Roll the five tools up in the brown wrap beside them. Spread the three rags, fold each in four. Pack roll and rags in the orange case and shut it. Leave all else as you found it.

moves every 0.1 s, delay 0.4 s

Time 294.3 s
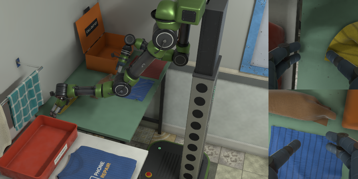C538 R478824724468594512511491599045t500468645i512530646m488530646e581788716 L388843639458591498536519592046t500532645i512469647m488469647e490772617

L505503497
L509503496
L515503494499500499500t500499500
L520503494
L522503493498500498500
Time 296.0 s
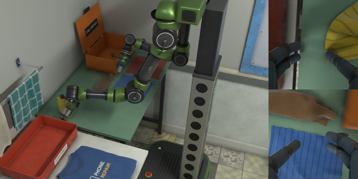C538 R478824724468594512511491599045t500468645i512530646m488530646e581788716 L406843633461592496536519591045t500531645i512469647m488469647e507781614

L523503491499500498500
L523503492499500498500
L522503492499500498500
L522503492498500498500
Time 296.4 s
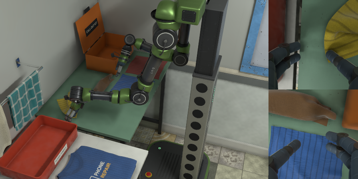C538 R478824724468594512511491599045t500468645i512530646m488530646e581788716 L413843631463593496536519591045t500532645i512469647m488469647e514784614

L523503492498500498500
L523503492498500498500
L523503491
L522503491498500498500t500502501
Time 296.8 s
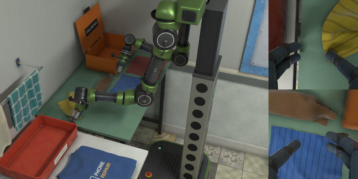C538 R478824724468594512511491599045t500468645i512530646m488530646e581788716 L420843628464593495537518591045t500532645i512469647m488469647e520785613

L522503491
L522503491499500498500
L523503491499501497500
L522503490
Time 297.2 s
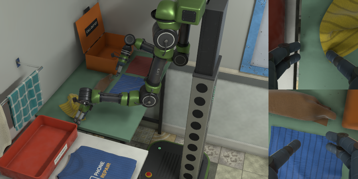C538 R478824724468594512511491599045t500468645i512530646m488530646e581788716 L427843626465594494537519591045t500532645i512469647m488469647e526786613

L522503491498500498500t500502500
L522503490498500498500
L522503491
L519502492
